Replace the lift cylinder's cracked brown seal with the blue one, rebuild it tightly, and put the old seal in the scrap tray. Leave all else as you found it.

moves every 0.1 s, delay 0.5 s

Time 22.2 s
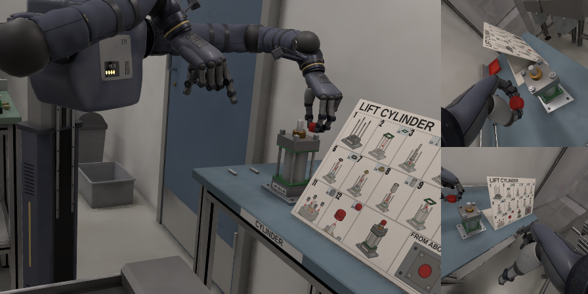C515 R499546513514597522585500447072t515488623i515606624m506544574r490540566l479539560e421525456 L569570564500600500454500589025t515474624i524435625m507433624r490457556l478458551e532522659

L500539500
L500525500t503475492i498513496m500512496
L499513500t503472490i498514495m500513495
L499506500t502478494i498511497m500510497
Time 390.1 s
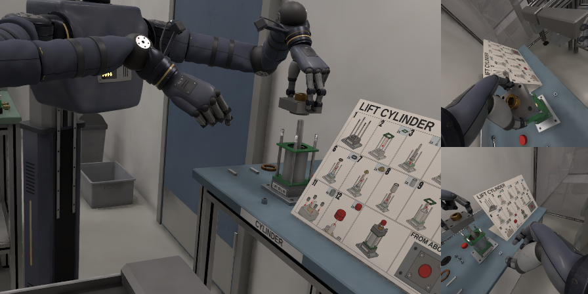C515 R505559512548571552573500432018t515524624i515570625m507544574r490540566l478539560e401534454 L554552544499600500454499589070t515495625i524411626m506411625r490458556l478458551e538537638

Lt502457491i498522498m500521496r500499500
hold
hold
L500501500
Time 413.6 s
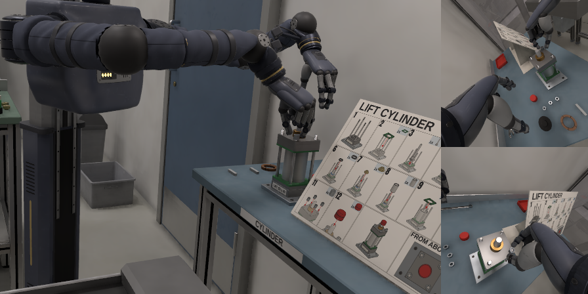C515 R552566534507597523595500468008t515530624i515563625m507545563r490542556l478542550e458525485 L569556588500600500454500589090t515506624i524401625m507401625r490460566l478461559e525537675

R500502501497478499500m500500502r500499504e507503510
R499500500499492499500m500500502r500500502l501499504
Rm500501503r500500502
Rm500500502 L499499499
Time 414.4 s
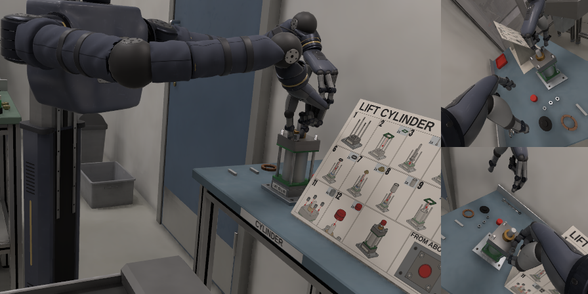C515 R552568534494599509581500558009t515530624i516564625m506543571r490540564l479539559e462531489 L569556588500600500454500589090t515506624i524401625m507401625r490460566l478461559e525537675

Rt500499500i500496500
Rt500501500i500499500
Rt501505499i501494498m500500499r500500499l500501499
Rt501507498i501493497m500500497r500500497l500500497
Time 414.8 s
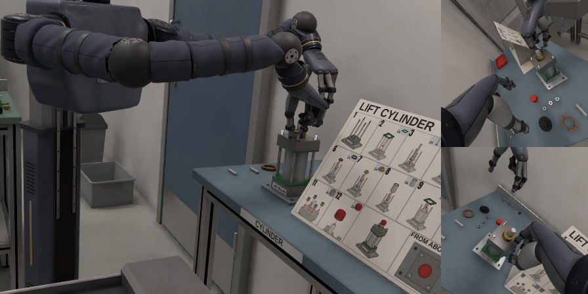C515 R552568534494599509582500558004t515533624i516561625m506543574r490540566l479539560e462531489 L569556588500600500454500589090t515506624i524401625m507401625r490460566l478461559e525537675

R499500500501506500500t500508498i501492498l501500497
R499500499503523502500m500500497r500500497l501500497
R499500498505537502500t501508498m500500497r500500497l501501497
R499500498506542501500t502509498i502491497m500500497
R499501498506543501500t502510497i502489496m500500497r500500497l500500498e494498492
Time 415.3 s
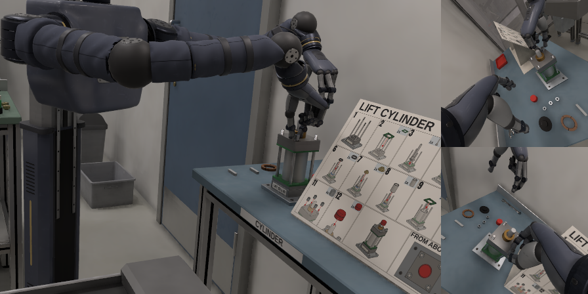C515 R552568534494599509582500558003t515534624i516559625m506544574r490540565l479539559e462531489 L569556588500600500454500589090t515506624i524401625m507401625r490460566l478461559e525537675

R498500498507544500500t502512496i502486495m500500497l500500498e499504498 Le500498500
R498500499507545498500t502514495i502485494m500500497r500501497l500500498
R497500499506547497500t502515495i502483494m500500497l500501498
R497500500506551496500m500500497
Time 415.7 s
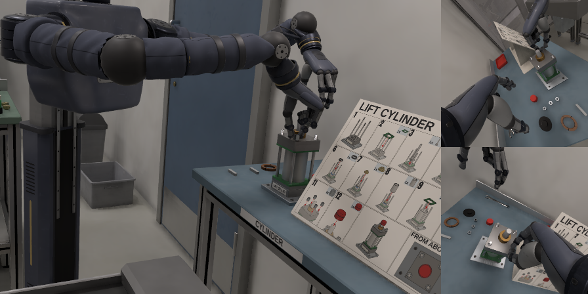C515 R552568534496599516597500523002t514535624i516559626m507544570r490540561l479540555e459529485 L569556588500600500454500589090t515506624i524401625m507401625r490460566l478461559e525537675

R497500501506556494500i503484494r499501499l500501499e521497527
R496501502505558493500m500501498l500501499
R497500502503555493500e527492544 Le500501500
R497500502501536495500r500501499
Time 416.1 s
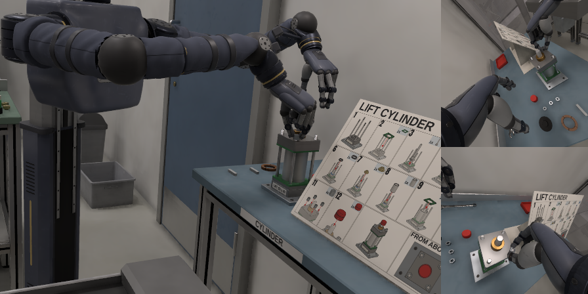C515 R552568534514596523587500450001t516535624i516559625m507544566r491541558l479540552e459529485 L569556588500600500454500589090t515506624i524401625m507401625r490460566l478461559e525536675

R498499501500514498500
hold
hold
R498498499500488502500t500512496i501487495e494494488
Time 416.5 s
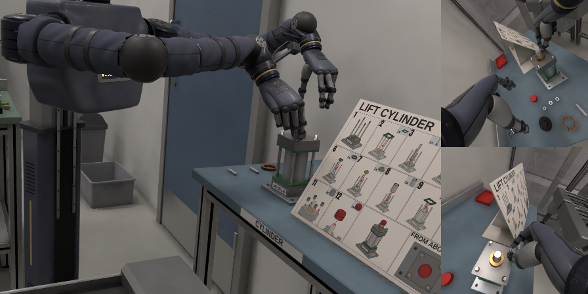C515 R552568534538592509521500402001t516535624i517558625m507545563r490542557l478541551e469528500 L569556588500600500454500589090t515506624i524401625m507401625r490460566l478461559e525537675

R499497498499475504500t500505499i501495499
R499496498499462506500t499499500i500501500
R500495498498453507500t500498500i501502500
R501495498497450506500t500497499i500503499e476497467
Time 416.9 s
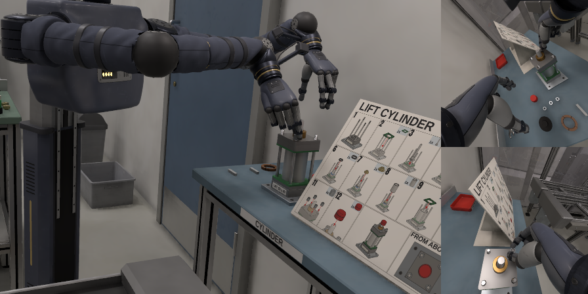C515 R552568534541591503509500400001t516536624i517558625m507545563r490542556l478541551e470527504 L569556587500600500454500589090t515506624i524401625m507401625r490460566l478461559e525537675

R502498499496449505500t500497500e480498474
R503498500495450504500
R502498501494452502500i499502500m500499503r500499502l500499501e490500489 Le500498500
R501500501494454501500t499499500m500499507r500497503l501497503
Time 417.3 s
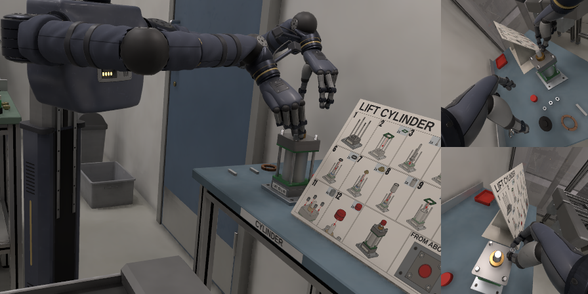C515 R552567534527595518556500417004t516534624i516560626m507545563r490542556l478541551e464525492 L569556588500600500454500589090t515506624i524401625m507401625r490460566l478461559e525537675

R502500500495456500500m500498507r500498506l500498505
R502501501495457499500t499499500m500500504
R501502501495457497500m500500502r500500503l500500502
R500502502495461497500m500500502r500500502l501500502
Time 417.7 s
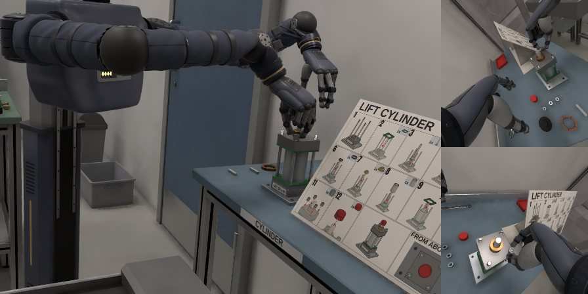C515 R552567534507597522594501467007t516531624i517562625m507545563r490542556l478541551e459525485 L569556588500600500454500589090t515506624i524401625m507401625r490460566l478461559e525536675

R500501501497476498500m499499503r500500502
Rm499500502r500500502e503499504
Rm500500502r500500502l500500502
Rm500501502r500500502
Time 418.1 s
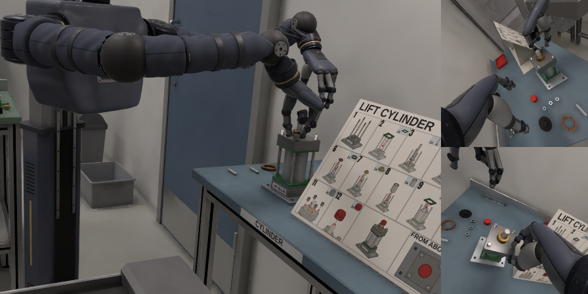C515 R552568534494599513595501532008t515530624i516564625m507543570r490540562l478539556e459528485 L569556588500600500454500589090t515506624i524401625m507401625r490460566l478461559e525536675

Rl500500502
Rt500501500i499501500
Rt500505500i500497500
hold
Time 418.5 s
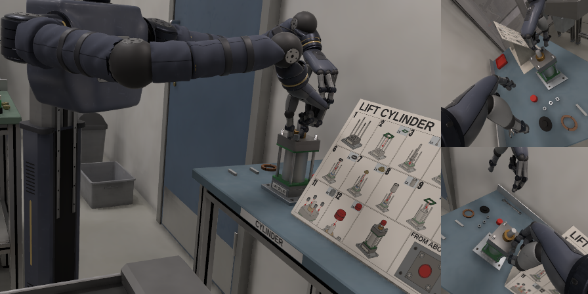C515 R552568534494599508582500558008t515530624i516564625m506543572r490540564l479539557e462531490 L569556588500600500454500589090t515506624i524401625m507401625r490460566l478461559e525536675

Rt500505500i500496500
Rt500504500i500496500
Rt500499500i500498500
Rt500504499i501496499
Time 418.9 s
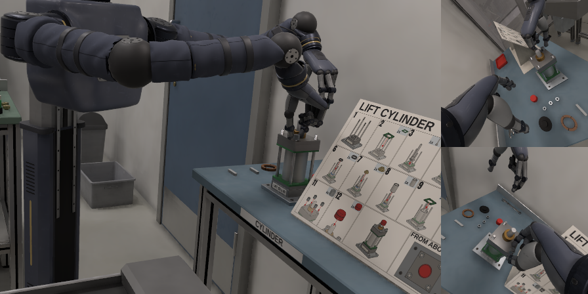C515 R552568534494599508582500557007t515531624i515564625m506544574r490540566l479539559e462531489 L569556588500600500454500589090t515506624i524401625m507401625r490460566l478461559e525536675

Rt500509497i501492497m500500497r500500497l501500497
Rt501511496i501492497
R500500499502511500500t500511496i501491497m500500497r500500497
R500500498504529502500m500500497r500500497l501500497
R499499498505540502500t501511497i502491497m500500497r500500497e488487485
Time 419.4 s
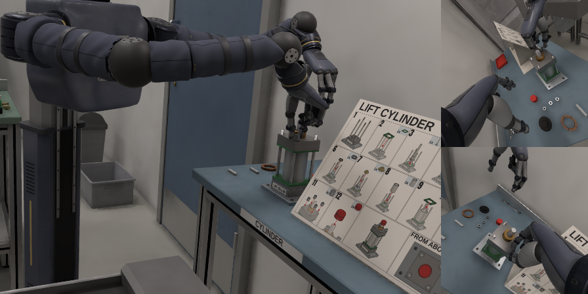C515 R552568534494599508582500557003t515534625i516561626m506544574r490540566l479539560e462531489 L569556588500600500454500589090t515506624i524401625m507401625r490460566l478461559e525536675

R499500498506542501500t502512497i502489497m500500497r500500497
R498500499507542500500t503514496i502487496m500500497r500500497l500500498e495503494 Le500501500
R498500499507543499500t504515495i502485495m500500497
R498500499507545498500t504515495i502484494m500500497r500501498l500501498
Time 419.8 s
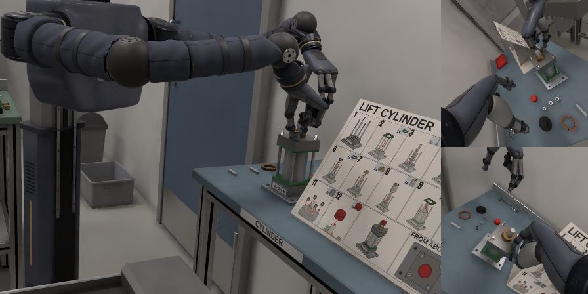C515 R552568534494599511588500547001t515535624i516559625m506544571r490540563l479539557e461531488 L569556588500600500454500589090t515506624i524401625m507401625r490460566l478461559e525536675

R498500500506548497500m500500497
R497500500506553496500m500500497r499501499l500501499
R497500501505557494500t503516494m500501498r499501499l500501499
R498501502504558492500e528497540
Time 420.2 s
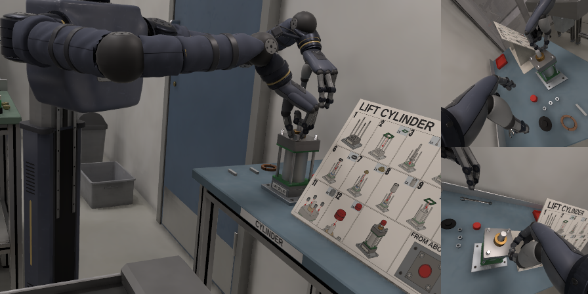C515 R552568534505597522598500478000t514537624i516560625m506544567r491540559l479539553e458529484 L569556588500600500454500589090t515506624i524401625m507401625r490460566l478461559e525536675

R498500502502551493500e524489542 Le500501500
R498499501501529496500r500501499l500501499
R499499500500509499500t503513496i502489496
Rt503507498i501493498r500501499
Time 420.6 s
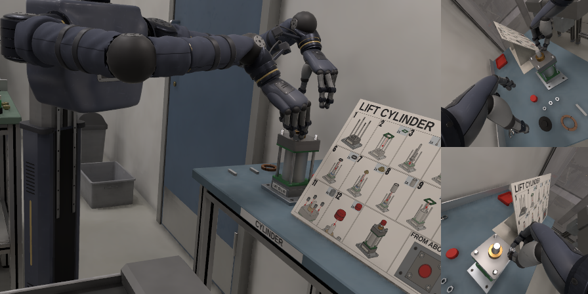C515 R551568534525595520563500422000t515537624i516559625m506544564r490541558l479540552e461529488 L569556588500600500454500589090t515506624i524401625m507401625r490460566l478461559e525536675

R499499499500500500500i501494498r500501500
R499499499500497500500t501505499i500496499
R500498499500486502500t500502500i500499500
R501497498499474504500t499500500i500501500r500499500e487495476
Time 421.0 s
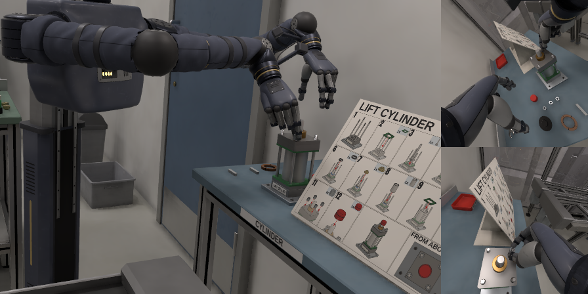C515 R552568534540591504509500400001t514536624i516559625m506545563r490542556l478542551e470527504 L570556588500600500454500589090t515506624i524401625m507401625r490460566l478461559e525536675

R501496497498462506500t499498500i500502500 Le500501500
R501496498497453507500t500497499i500503499e478494467
R502498499496450506500i500503500e477497469
R502499499496450505500t500497499m500500501r500500501l500500501
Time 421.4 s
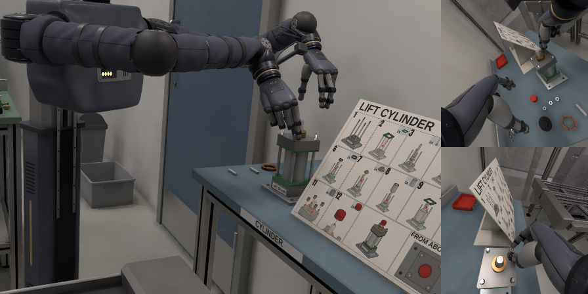C515 R552568534539592507518500402002t515535625i516560625m506545563r490542556l478542551e469526501 L569556588500600500454500589090t515506624i524401625m507401625r490460566l478461559e525536675

R502500500495452504500t500498500m500498504r500500503l501497503
R502499501494454502500m500497505r500499503l501498505e492500491
R502500502494455501500i499500500m500500505r500499506l500499503
R501501501495457500500m500500504r500499505l500500502
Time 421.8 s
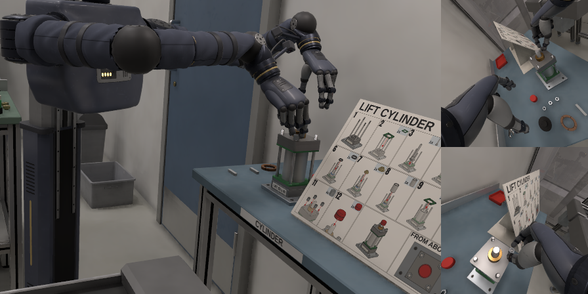C515 R552567534523595520567500426006t515533624i516562625m506545563r490541556l478542551e463525491 L569556588500600500454500589090t515506624i524401625m507401625r490460566l478461559e525537675

R501503501495458499500m500500503r500500504l500500503
R501503501494457498500m500500502r500500502
R500503502495463498500m500500502r500500502l500500503
R500502501498480498500m500500502r500500502
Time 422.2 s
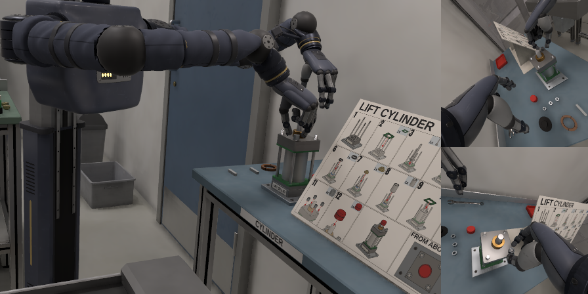C515 R552567534502598520599500487008t515530624i516564625m507543567r490541559l479539554e458525484 L569556588500600500454500589090t515506624i524401625m507401625r490460566l478461559e525537675

R500500500499494499500m500500502
Rm500500502l501500501
hold
Rt500504500i500495500m499501502
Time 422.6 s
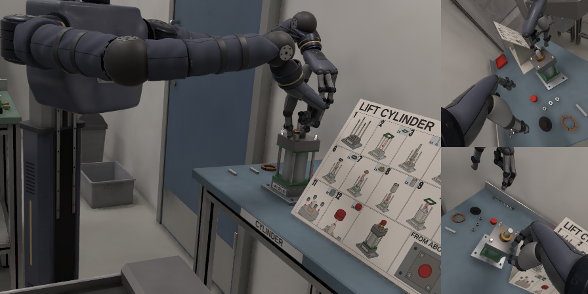C515 R552568534493599510585500553008t515530624i515564625m507543571r490540565l478539558e462531489 L569556587500600500454500589090t515506624i524401625m507401625r490460566l478461559e525537675

hold
Rt500504500i500494500
Rt500504500i501494500
R499500500t500501499i500498499
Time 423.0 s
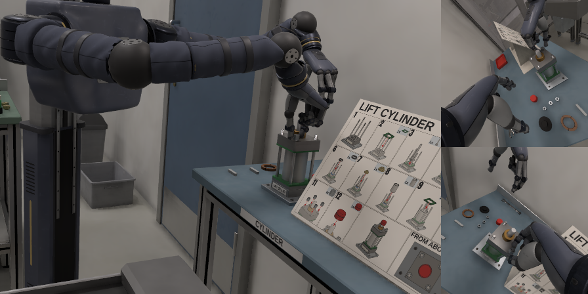C515 R552568534494599509582500558008t515530624i515564625m507543573r490540566l479539559e462531489 L569556588500600500454500589090t515506624i524401625m507401625r490460566l478461559e525537675

Rt501507498i502492497m500500498r500500499l500500499
Rt502513495i503486494m500500497r500500497l500500497
Rt502516494i503483493
R499500499501507500500t502515495m500500497r500500497l501500497e497495495
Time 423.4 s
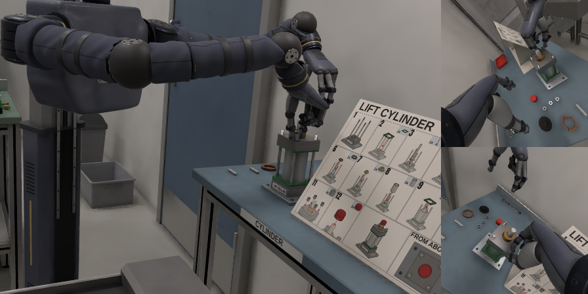C515 R552568534494599508582500557003t515534624i516560626m506544574r490540566l479539559e462531489 L569556588500600500454500589090t515506624i524401625m507401625r490460566l478461559e525537675

R499500499503524502500m501500497r500500497l501500498
R499499498505537502500t502515495m500500497l500500498
R498500498506542501500m500500497r500500497l500500498
R498500498507542500500e494501493 Le500500500
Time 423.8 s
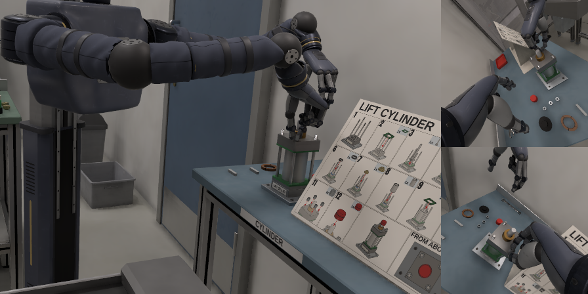C515 R552568534494599508582500557001t515535624i517558625m506544572r490540564l479539558e462531489 L569556588500600500454500589090t515506624i524401625m507401625r490460566l478461559e525537675

R498500499507542499500m500500497r500500497l500501498e499508498 Le500499500
R497500499506545498500
R497500499506547498500t504514495m500500497r499501498l500501498
R497500500506551496500
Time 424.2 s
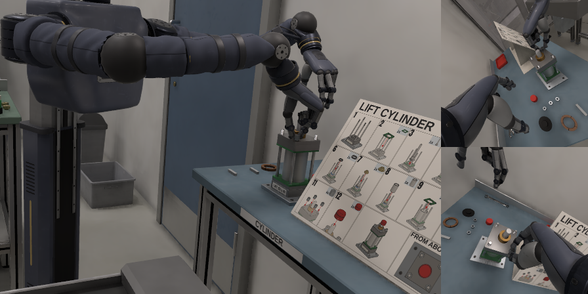C515 R552568534496599516598500522000t514536624i516558625m506544569r491540561l479540555e459528485 L569556588500600500454500589090t515506624i524401625m507401625r490460566l478461559e525536675

R496500501505555494500m500500497r500501499l500501499e522497528
R497500502504557493500e526497537
R497500503503556493500t501515495m500501499r500501499e527492545 Le500500500
R498499503501537495500
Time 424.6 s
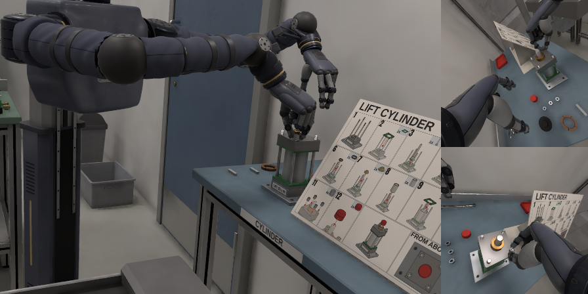C515 R552568534514596524586500450000t515536624i516558625m506544566r490540558l479541552e459529485 L569556588500600500454500589090t515506624i524401625m507401625r490460566l478461559e525536675

R499499501500514498500
Rt503515495r500501499
hold
R499499500500499500500t502512496i502487495
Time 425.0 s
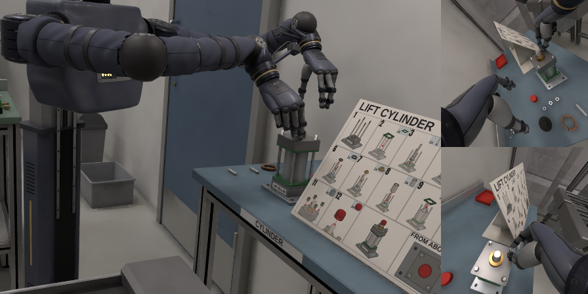C515 R552568534538592509521500402001t516535624i516558625m506544563r490541557l478541551e468527500 L569556588500600500454500589090t515506624i524401625m507401625r490460566l478461559e525536675

R499498500500490502500t500505499i500495499
R500497499499477504500t499500500i500501500r500499500e489494479
R500496498498464505500t499498500i500502500 Le500501500
R501495498498455506500t499497500i500502500e477493465
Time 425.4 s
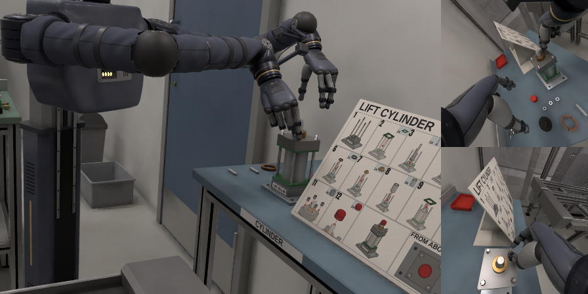C515 R552568534541591504509500400001t515535624i516558625m506545563r490542556l478542551e470527504 L569556587500600500454500589090t515506624i524401625m507401625r490460566l478461559e525536675

R502497498497451506500e477496468
R503498499496450505500t500498500
R502499500495451504500i500501500m500498503r500499502l500499501
R502499500494453503500t501498500i500502500m500499503r500499506l501497503e489500488
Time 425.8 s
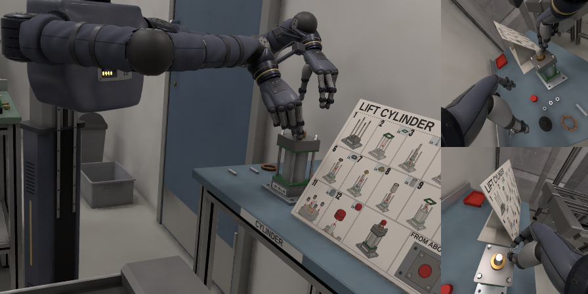C515 R552568534535593511532500405003t515534624i516560626m506545563r490542556l478542551e468526500 L569556588500600500454500589090t515506624i524401625m507401625r490460566l478461559e525536675

R501500500494456501500m500499507r500499505l500498505
R501501501494457500500m500500506
R501503501495458499500m500500504r500500502l500500502
R502502501495457498500i499500500m500500502r500500502l501500502
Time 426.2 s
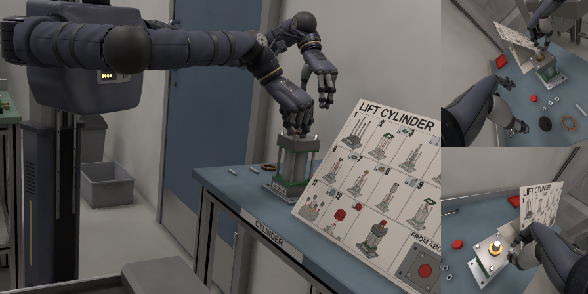C515 R552567534510597523591501458006t514532624i516562626m506545564r490541557l478541551e459525485 L569556588500600500454500589090t515506624i524401625m507401625r490460566l478461559e525537675

R501503501494459498500m500500502
R500502501496474498500m500500502r500500502l500500502
Rm500500502r500500502l500500502
Rm500500502
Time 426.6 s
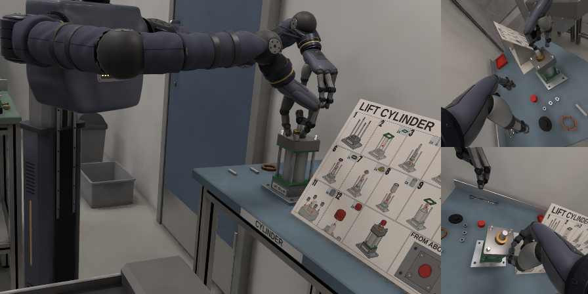C515 R551567534497599517599500515008t515530624i516564626m506544570r490540562l478539556e458527484 L569556588500600500454500589090t515506624i524401625m507401625r490460566l478461559e525536675

Rr500500502
Rt500503501i501495500
Rt500504501i501494500
Rt500504500i501494500
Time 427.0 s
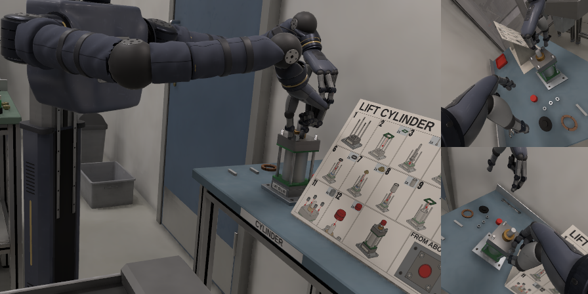C515 R552568534494599508582500558008t515530624i515564626m506543573r491540564l479539558e462531489 L569556588500600500454500589090t515506624i524401625m507401625r490460566l478461559e525536675

Rt500506500i501494500
Rt500503499i500497499
Rt501508498i501491497m500500499r500500499
Rt501513495i502485494m500500497r500500497l500500498
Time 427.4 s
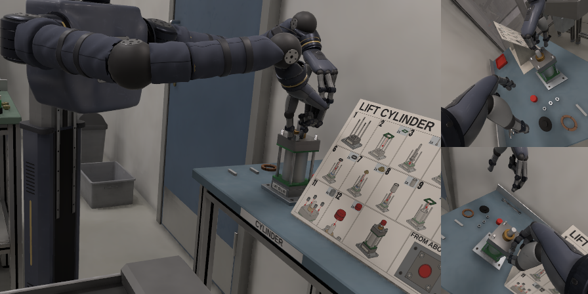C515 R552568534494599508582500557005t515532625i516560626m507543574r491540566l479539559e462531489 L569556588500600500454500589090t515506624i524401625m507401625r490460566l478461559e525536675

Rt502518493i504481492l501500497
R499500500501503500500i503482493m500500497r500500497
R499499499503518501500i503482493m500500497r500500497l501501497e493493490
R499499499504535502500m500500497
R499499498505542502500m500500497r499500497l500500498
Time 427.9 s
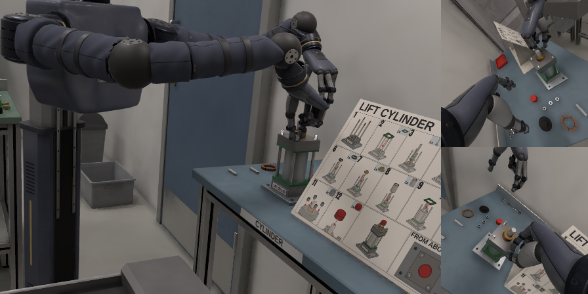C515 R552568534494599508582500557001t515535625i516559626m507543574r491540566l479539559e462531489 L569556588500600500454500589090t515506624i524401625m507401625r490460566l478461559e525536675

R498499499507542500500m500500497r499500497l500500498
R498499499507542499500e497495496
R498499499507543499500t505516495m500500497r500501497l500501498
R498499500506544498500
